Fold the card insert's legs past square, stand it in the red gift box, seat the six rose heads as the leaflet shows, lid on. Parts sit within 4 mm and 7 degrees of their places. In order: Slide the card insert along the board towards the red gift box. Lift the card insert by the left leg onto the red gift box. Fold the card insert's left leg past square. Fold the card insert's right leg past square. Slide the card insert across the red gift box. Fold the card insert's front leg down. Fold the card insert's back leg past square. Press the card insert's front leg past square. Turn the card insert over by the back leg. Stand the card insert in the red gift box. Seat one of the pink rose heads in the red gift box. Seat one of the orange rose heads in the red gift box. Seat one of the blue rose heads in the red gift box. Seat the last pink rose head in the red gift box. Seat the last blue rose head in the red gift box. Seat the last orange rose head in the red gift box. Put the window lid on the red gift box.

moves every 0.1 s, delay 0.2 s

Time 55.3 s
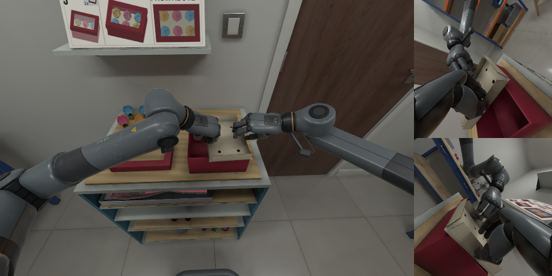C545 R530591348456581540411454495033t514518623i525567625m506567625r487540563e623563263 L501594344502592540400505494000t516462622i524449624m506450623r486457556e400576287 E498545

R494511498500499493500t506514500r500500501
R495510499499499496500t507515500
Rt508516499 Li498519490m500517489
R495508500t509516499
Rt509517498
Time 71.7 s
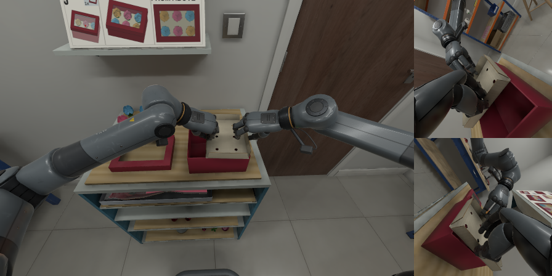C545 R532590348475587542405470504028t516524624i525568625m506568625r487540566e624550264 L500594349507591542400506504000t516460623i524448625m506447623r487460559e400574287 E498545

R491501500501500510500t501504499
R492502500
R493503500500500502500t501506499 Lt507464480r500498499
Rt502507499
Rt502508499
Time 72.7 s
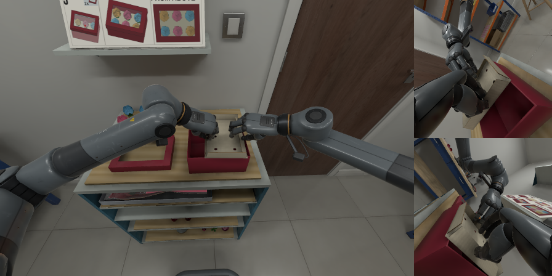C545 R527590348460581543412453504029t515523624i525568625m506568625r487540566e624561262 L500594349506591542400505504000t516460623i524449624m506447624r486457556e400574287 E498545

R493504500500499499500t504509499
R495506500500499496500
R498507500499500493500
R499508500499500491500t502502500
R500506499500500494500t502499500
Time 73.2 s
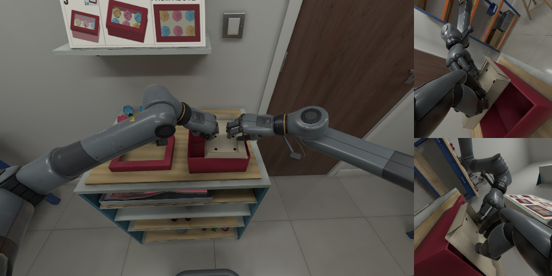C545 R526591348463582543410457503021t517531623i525568625m506568625r487540566e624560264 L500594349506591542400505504000t516460623i524449625m506447624r486457556e400574287 E498545

Rt502497500
Rt501495501 Lt508464479i498522488
R500502500t501493501
Rt501492502
R500500501499499498500t501491502
R503494502500498494500t501491502
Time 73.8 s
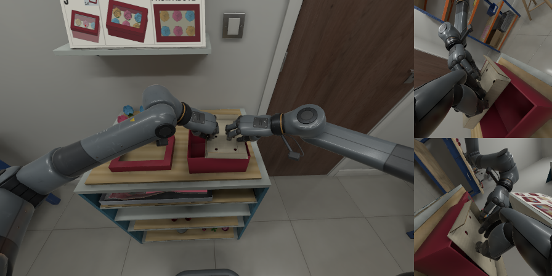C545 R526593348469585543407464504019t518532622i525568625m506568625r487540566e623556266 L500594349506591542400505504000t516460623i524448625m506447624r486457556e400574287 E498545

R507489504500498491500t500491502
R511490503500499489500t500493501
R515496501500500488500t499497500
R517504500500500489500t499501499 Lt508465480
R516508500500500490500t499504499
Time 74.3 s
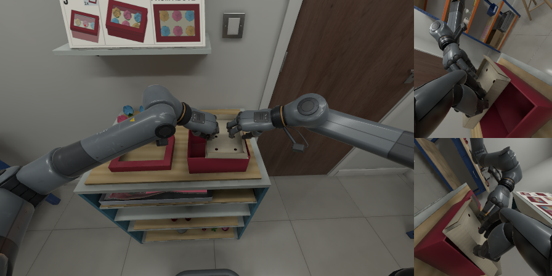C545 R529590349478588542403475502029t518522624i525568625m506568625r487540566e623549268 L500594349506591542400505504000t516459623i524448625m506447624r486457556e400574287 E498545

R509507500500500494500
R503503500500500497500 L500500500
hold
hold
hold
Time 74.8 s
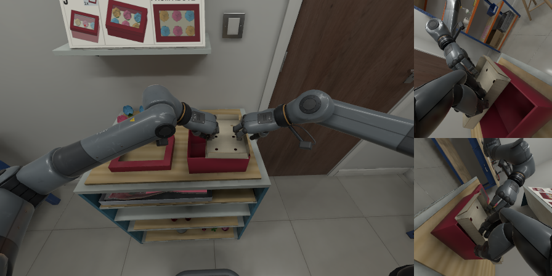C545 R535592349491590543401489502027t517525623i525568625m506568625r487540566e623545268 L500594349506591542400505504000t517459623i524448625m506447624r486457556e400574287 E498545

R500499500t500503500i500496500m500496500 Lt505476489i499515493m500511494
Rt500504500i500495500m500495500 Lt501494498i500504499m500503499
R500499500t500504500i499495500m500495500 Lt500501500i500499500m500499500
Rt500504500i499494500m500495500 Lt500501500i500499500m500498500
Rt500504500i499495500m500495500 Lt500501500i500498500
Rt499504500i499494500m500495500 L500499500t500501500i500498500m500498500
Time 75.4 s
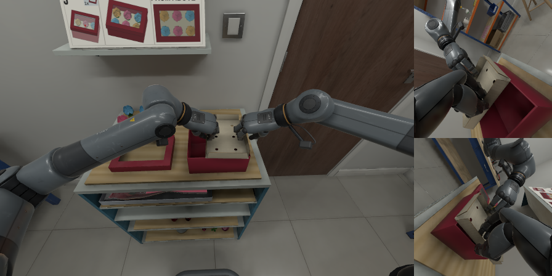C545 R535592349491590543401489502019t517528623i525564625m506563625r487540566e623545268 L500594349507591542400505504000t516461623i524447625m506446624r486457556e400574287 E498545

Rt499504500i499494500m500495500 L498493500500499497500t500506500i501491500m500493500r500501502
Rt500504500i499494500m500495500 L496486501500498494500t501514500i501485500m500488500r500501505
Rt500504500i499494500m500494500 L495482500500498494500t501517500i502484499m500484500r500500506
Rt500504500 L497481500500499495500t500512500i501488499r500501505
Rt500504500 L499488500i501494500r500501505
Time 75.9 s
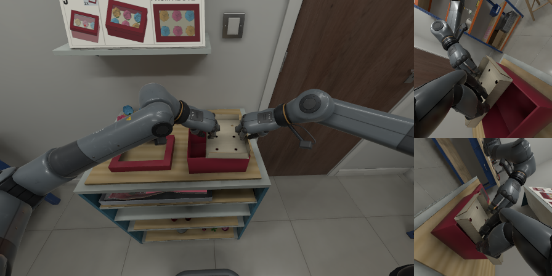C545 R535592349491590543401489502006t517534624i524555625m506556625r487540566e623545268 L500591349510590542400509502012t516467623i525439625m506439624r487458558e399574286 E498545

Rt501506498i500495498m500496498
Rt503521492i499487495m500490494r500501498 L500500500r500501503
Rt505533483i498481491m500483490r500500497 Lr500501502
Rt506537479i498479489m500482488
Rt506537479i498478489m500482489r500500497
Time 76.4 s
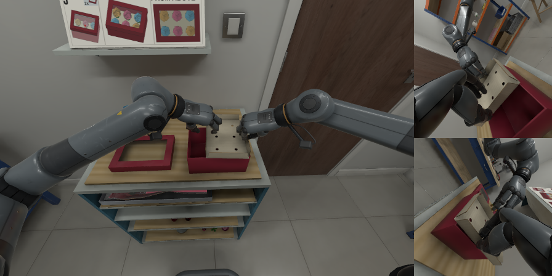C545 R535592349491590543401489502000t517537624i524551625m506552625r487540566e623545268 L499586349513590542401514502036t517479623i526427625m506427624r487459565e398573286 E498545

Rr500500497
Rt506536480
Rr500500497
hold
hold
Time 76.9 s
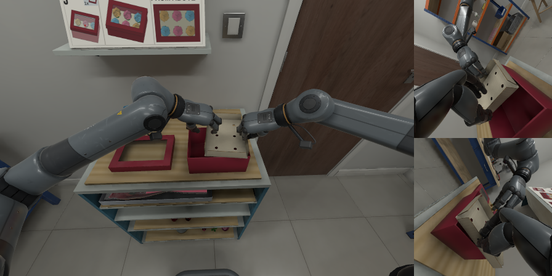C545 R535592349491590543401489502000t517539623i524551625m506551624r487540561e623545268 L499586349513590542401514502036t517479623i526427625m506427624r487460566e398573286 E498545

Rr500501498 L493498500496494500500
R500498500500500499500 L487497501491488499500
R499491501500501496500 L484496501488485499500
R497483503499501492500r500501499 L484497501488485500500
R497479504499501489500 L484496501489485500500
R497478504499500488500 L483497501489485500500
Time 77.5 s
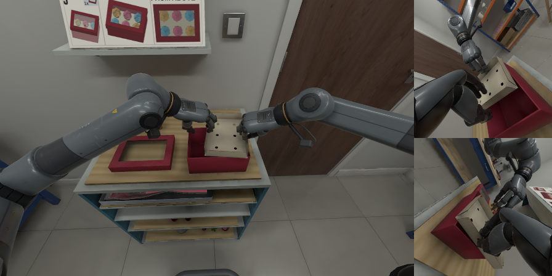C545 R535591349494590542400492502000t516539623i524551625m506551624r487541558e622544269 L494586349508594533402514486036t517479623i526427625m506427624r487460566e396572285 E498545

R496472506500497487500 L484497501489485500500
R496466508500493485500 L484497501488485500500
R495464509500491484500 L484497501488484499500
R493466509501490484500 L483497501489484499500
R491472507502490485500 L483497501489485500500
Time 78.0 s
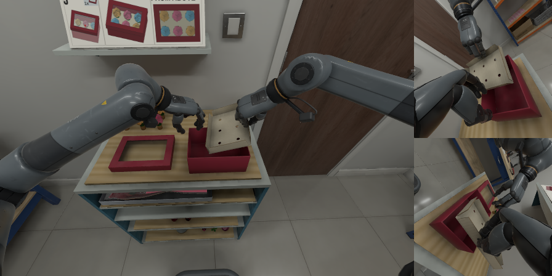C545 R534579352511590542401512500000t516539623i524551625m506551624r487542557e617539279 L486584349502599517409509459036t517479623i526427625m506427624r487460566e394569284 E498545

R491477507502489485500 L483496501488485500500
R490483506502489486500 L484496501489485500500
R489485505503488486500 L484496501489485500500
R488487504504488486500 L485495502489486500500
R488488503505488487500 L485494503489486500500
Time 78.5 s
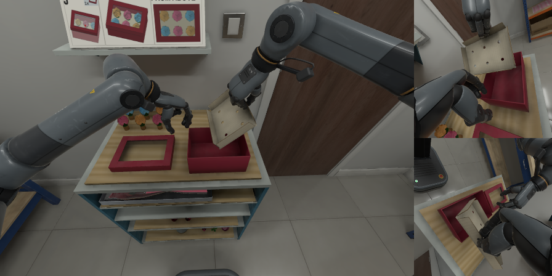C545 R530563356528583549411542480000t517539623i524551625m506551624r487542557e605532292 L476582349501600493427496432036t517479623i526427625m506427624r487460566e392566283 E498545

R487490501505487488500 L485493503488485500500
R487491499506487488500 L485492503488484500500
R487493497506487488500 L486491503489485499500
R488494496506487488500 L486491504489485499500
R487495494507486489500 L486490504489485500500
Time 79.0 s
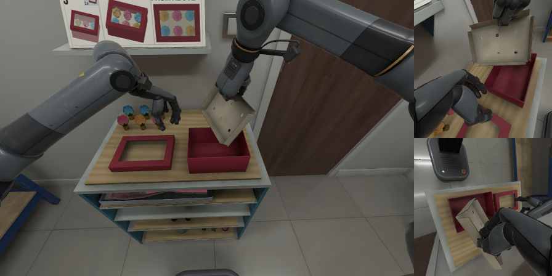C545 R525557358533572561428561467000t517539623i524551625m506551624r487542557e595527299 L469580349505597475446482418036t517479623i526427625m506427624r487460566e392562284 E498545

R488496493508486489500 L487491503490487500500
R490498491508486490500 L492494502494492500500
R491499489509486491500 L497498501497497500500
R492501487509486491500 L500500500
R493502486509485491500
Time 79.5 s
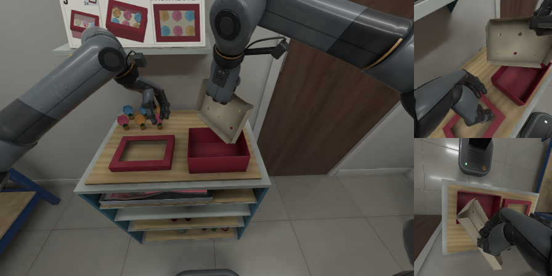C545 R517553355528554580455581462000t517539623i524551625m506551624r487542557e591523301 L462574351515590459469465411036t517479623i526427625m506427624r487460566e392558285 E498545

R494503485509485492500
R496504485509486493500
R499504487508488495500i498477488r500501499
R500505490506491497500
R500504492505493497500
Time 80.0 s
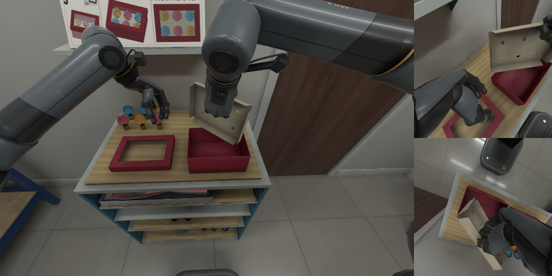C545 R513554348512535593479592468000t517539623i524551625m506551624r487542557e593522299 L462574351515590459470464412036t517479623i526427625m506427624r487460566e392558286 E498545

R500504492505493497500
R500502495
R500501498501498499500
hold
R500500500500500500500
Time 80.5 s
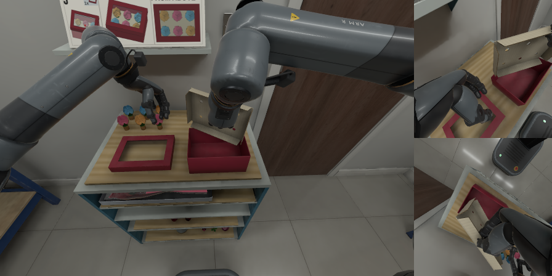C545 R513556344501526597487596475000t516539623i524551625m506551624r486543556e597522296 L462575351515590459470464412036t517479623i526427625m506427624r487460566e392558286 E498545

hold
hold
R501507497498499497500
R501515496496499495500
R501523497496499496500
R500525499
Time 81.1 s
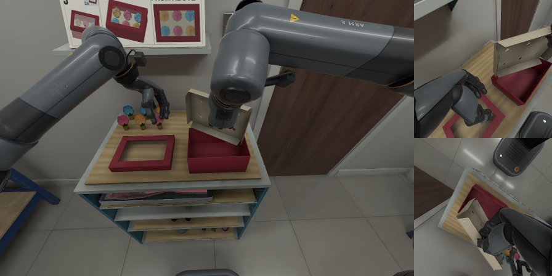C545 R513556344500525597488596475000t516539623i524551625m506551624r486543556e597522296 L462574351515590459470464412036t517479623i526427625m506427624r487460566e392558286 E498545

R501522501502495499500
R502519503504489499500t507536480m500483490e512505492
R503516504504487499500
R503515504504487499500
R503514505504488499500
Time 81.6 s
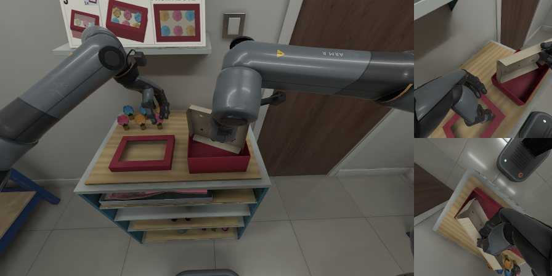C545 R513569344493527596496596473000t517539623i524551625m506551624r486543556e598526296 L462575351515590459470464412036t517479623i526427625m506427624r487460566e392558285 E498545

R503513506505489499500
R503512507505489499500
R503512506504489499500 L503500501
R504511507504490499500 L521498507
R505510509504491500500 L539497513
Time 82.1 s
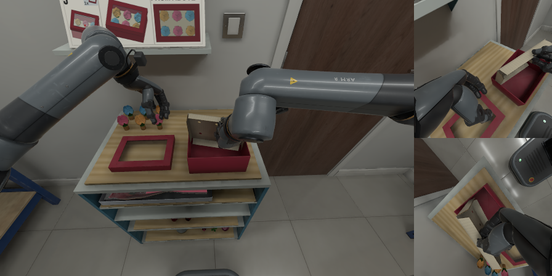C545 R514576347473519594504598481000t517539623i524551625m506551624r486543556e606530291 L462574351515590459470464412036t517479623i526427625m506427624r487460566e392558286 E498545

R506511509503491500500 L549497517
R506511510503491500500 L551498517
R503510510500494500500 L550500514
R500510511497498500500 L550504511
R499508512494500500500 L550510508
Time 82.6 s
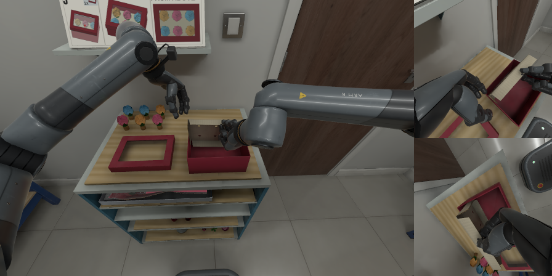C545 R516582351457513589507599489000t517539623i524551625m506550624r486543556e611532285 L481573357515590458470464412036t517479623i526427625m506427624r487460566e406557297 E498545

R499505512492500500500 L546515505
R500502507494500500500 L529518502
L511518501
L499514500e496504498
L498509499
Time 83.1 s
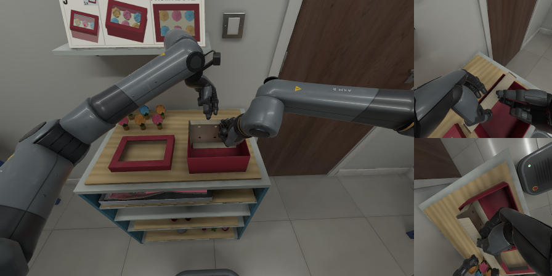C545 R516585357456522587507598479000t517539623i524551625m506550624r486543556e609534287 L504579361514590459470464412036t517479623i526427625m506427624r487460566e422558305 E498545

hold
hold
hold
hold
hold
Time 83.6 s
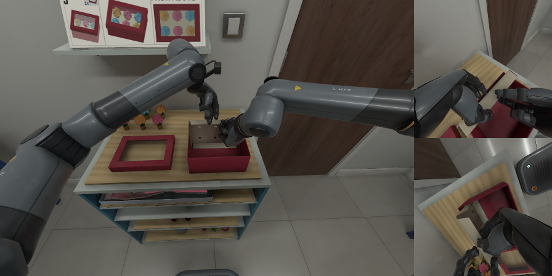C545 R516585357456522587507598479000t517539623i524551625m506550624r486543556e610534288 L504583361515590459470465411036t517479623i526427625m506427624r487460566e421559305 E498545

L500500500
Rt506532484i498479490m500485491
Rt502516494i499490496m500493496
Rt500499500i500501500m500501500
hold
Rt500499500i500502500m500502500
Rt500499500i500502500m500502500
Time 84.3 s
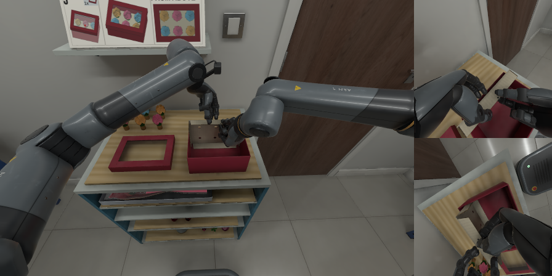C545 R516585357456522587507598479000t517538623i524551625m506551625r486543556e610534288 L504583361515590459470465411036t517479623i526427625m506427624r487460566e421559305 E498545

Rt500497500i500504500m500504500
Rt500490500i501514501m500511500r500498504
Rt500489500i501514500m500512500r500497506
Rt500493500i501509499r500498507
Rt500499500r500499506
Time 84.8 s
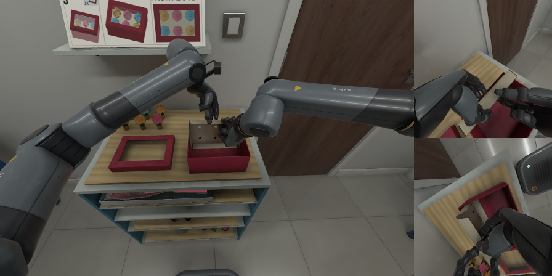C545 R516585357456522587507598479008t517533623i524557625m506557625r486543557e610534288 L504583361515590459470465411036t517479623i526427625m506427624r487460566e421559305 E498545

Rr500500505
hold
R501501496
R504503490
R507504481 L500501501
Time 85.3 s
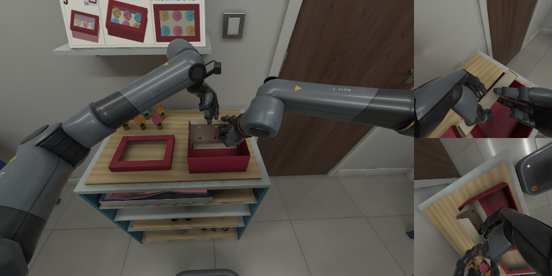C545 R516585357456522587507598479022t517527623i525566624m506566625r487540566e610534288 L504583361515590459470465411036t517479623i526427625m506427624r487460566e421559305 E498545

R511502473 L501502503
R517494471e515487473 L501503502
R523484475 L501503499
R531480483494500499500 L500503495
R538481493486500499500 L500503491
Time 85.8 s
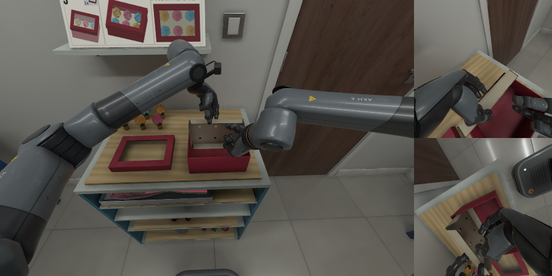C545 R521586346456522587507598479022t517528623i525566624m506566625r487540566e615532279 L505584362515590459470465411036t517479623i526427625m506427624r487460566e422559305 E498545

R542482499482500500500 L500504487
R542484501481500500500 L501505484
R538487504482501501500 L501507482
R531491507483502502500 L500509481
R520496507485506504500 L500510482
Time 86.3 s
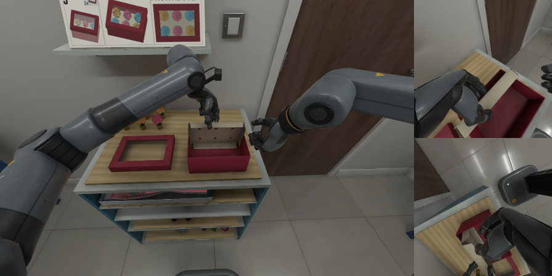C545 R540577341457542580508590457022t517528623i525566624m506566625r487540566e622525259 L505586357515590459470465411036t516480623i526427625m506427624r487460566e419562304 E498545

R510499505488511506500 L501510484
R504500503490514507500 L501510485
R503499502490515507500 L500511486
R503499502490515507500 L500510489
R503500503491514507500 L500507493
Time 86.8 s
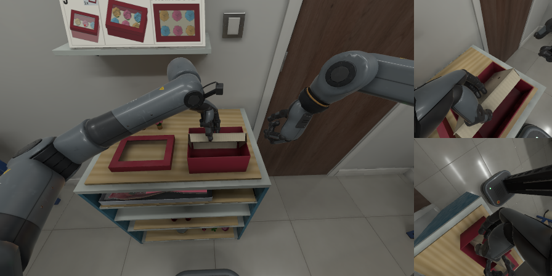C545 R550575343462558572493576435022t517528623i525566624m506566625r487540566e622526259 L505591348515590459470465411036t516480623i526427625m506427624r487460566e415566300 E498545

R502500503493510506500 L500504496
hold
L501500499
hold
hold
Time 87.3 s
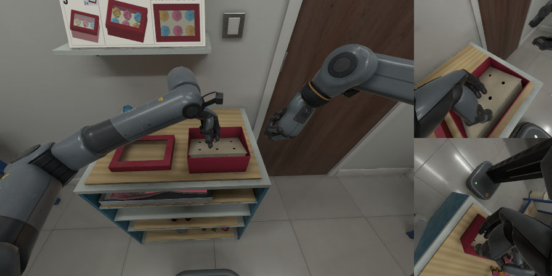C545 R552575345470565570472564429022t517528623i525566624m506566625r487540566e622527261 L505595344515590459470465411036t516480623i526427625m506427624r487460566e413568299 E498545

L500499499502502498500
L502499498506505496500
L502499497509507494500
L502498497510507493500
L502499497509507494500
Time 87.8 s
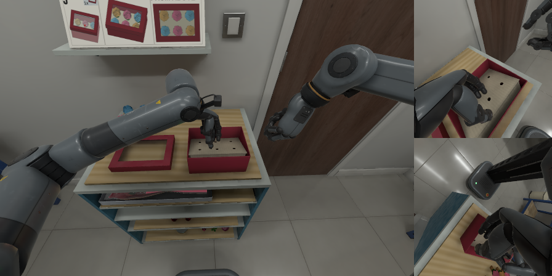C545 R552575345470564570472565429022t517528623i525566624m506566625r487540566e622527261 L506594344517592464464471411036t516480623i526427625m506427624r487460566e412569298 E498545

L503499497509507494500
L502498502510505496500
L500498509511501498500
L499498513512499499500
L498498514512498500500
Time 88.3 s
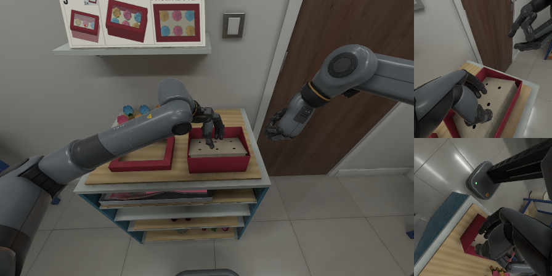C545 R552575345470564571472565429022t517528623i525566624m506566625r487540566e622527261 L508594344522595478452491413036t516480623i526427625m506427624r487460566e407573294 E498545

L499503510508499500500
L500510506504499500500
L500514503
L500515502500500500500
L500518502
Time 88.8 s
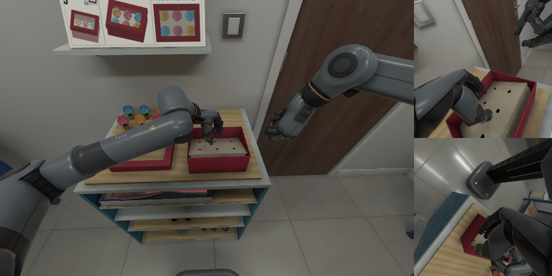C545 R552575345470564571472565429022t517528623i525566624m506566625r487540566e622527261 L507595350523597493454504411036t516480623i526427625m506427624r487460566e406575292 E498545

L500523501e499506496
L500523500
L499521500
L500518500
L500515500
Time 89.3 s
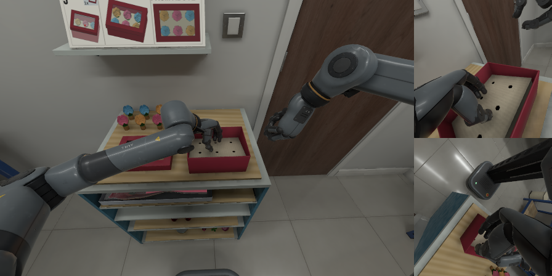C545 R552575345470564571472565429022t517528623i525566624m506566625r487540566e622527261 L507606351523597493454504412036t516480623i526427625m506427624r487460566e406578290 E498545

L500510499
hold
hold
hold
Rt500496500i500504500m500504500 L500482500t501505501i500496500m500496501
Rt500490500i501510500m500510500 L499462500t501513501i501490500m500490501
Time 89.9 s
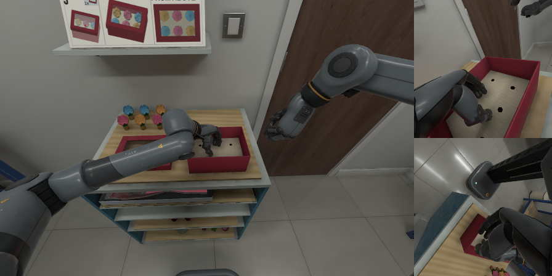C545 R552575345470564571472565429022t517528623i525566624m506566625r487540566e622527261 L507612351523597493454504412035t516479623i526427625m506427624r487460566e406581288 E498545

Rt500485500i501515500m500515500 L497451500i501489500m500489500
Rt500482500i502517500m500517500 L491455500500501500500
Rt500486500i501513500m500513500 L478466503501506498500
L464478505503512495500
R499500500 L456486506503514494500i500499500
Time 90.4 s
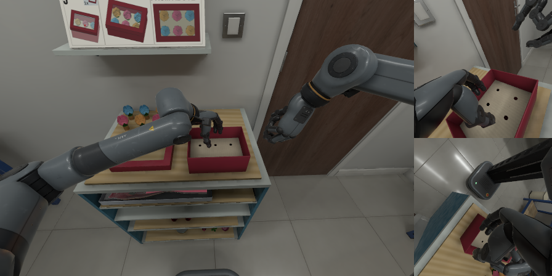C545 R552575345470564571472565429050t517514623i527580625m506580625r487540566e622527261 L505594351523597493453505412058t517491624i527417625m506416625r487460566e405574291 E498545

L453490507503514494500
L453492507503514494500
L453492507503514495500
L453491508503513495500
L456492507502513495500
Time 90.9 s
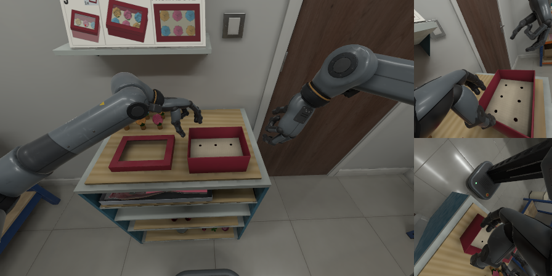C545 R552575345470564571472565429066t516506623i527588625m506588625r487540566e622527261 L486587353530595492436513424060t517492624i527415625m506415624r487460566e391569280 E498545

L473495504501508497500
L490499502500503499500
hold
L501500500
hold
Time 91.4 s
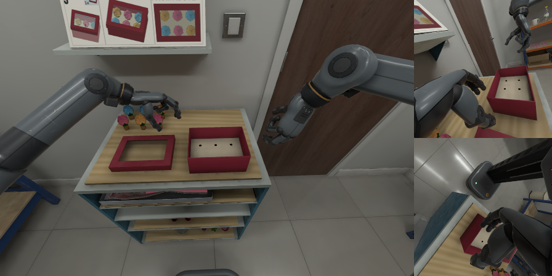C545 R552575345470564571472565429066t516505623i527588625m506588625r487540566e622527261 L467583356536593489424522439060t517492624i527415625m506415624r487460566e387568274 E498545

R497499500500500501500
R491498501501500504500
R484496503501499508500
R475493505502499512500
R468489508503499516500
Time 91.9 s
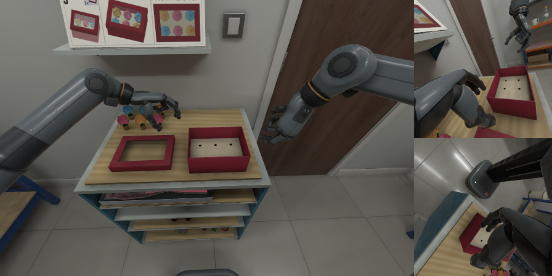C545 R550575345469563571470564429066t516505623i527588625m506588625r487540566e622527261 L467583356536593489424522439060t517492624i527415625m506415624r487460566e387568274 E498545

R462485509503499519500
R458480512503501523500
R458475515503504527500
R460471520503507529500
R465467525502510531500e497512513
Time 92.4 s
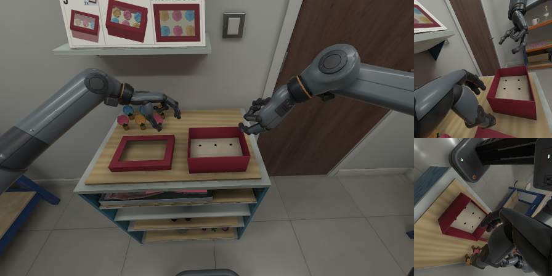C545 R534569348453550572455557431066t517505623i527588625m506588625r487540566e621530267 L467583356536593489424522439060t517492624i527415625m506415624r487460566e387568275 E498545

R474464530501514532500
R486466534499518531500
R497470539496521530500e498522510
R509478542493524527500e497521509
R520488542490526523500e497521506
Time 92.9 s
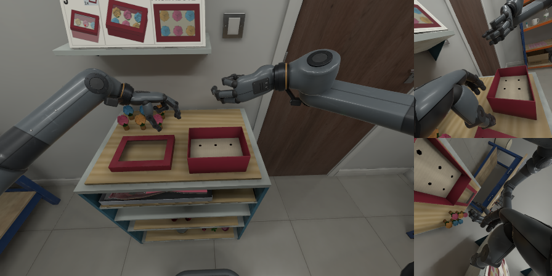C545 R516549364450519584418519447066t517505623i527588625m506588625r487540566e619538274 L467583356536593489424522439060t517492624i527415625m506415624r487460566e387568274 E498545

R528498539487527519500
R534507535483526516500e499521503 Le500500500
R538512529481524513500e499520501
R539517523479521511500e499516501
R539519518477519509500e499512501
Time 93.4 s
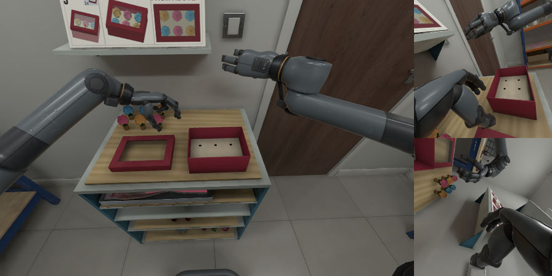C545 R528544386484525596404475490066t517505623i527588625m506588625r487540566e618547278 L467583356536593489424522439060t517492624i527415625m506415624r487460566e387568274 E498545

R538523513475517508500e498511502 Le499497500
R534526506474514507500e498509502
R529528499473510506500e498508502
R521527491473506506500e497510503
R514524486474502507500e497509503
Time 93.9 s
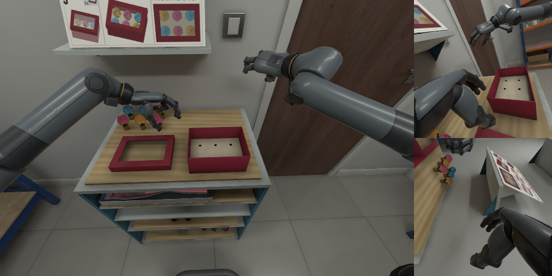C545 R548557394506563578413466534066t517505623i527588625m506588625r487540566e617554278 L467583356536593489424522439060t517492624i527415625m506415624r487460566e386568274 E498545

R510523483475499507500e497508503
R507518481477498507500e498505502
R505515480478497507500e497504504
R504511481480496506500e496505505
R502507483483495506500
